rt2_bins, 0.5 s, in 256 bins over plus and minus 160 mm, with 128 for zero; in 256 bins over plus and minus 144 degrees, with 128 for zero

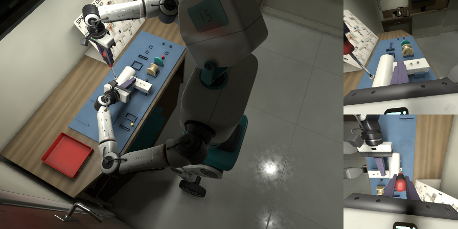R 587 -57 222, 0 0 -100, 98 -21 0, 29. L 484 -74 84, -6 -89 -44, -100 7 0, 0. Base. Camera 21 482 1091, 17 -40 -90, -92 -39 0

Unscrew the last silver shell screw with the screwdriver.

0 127 127 128 128 128 184 255 128 128 128 128 128 128 255 128 128 128
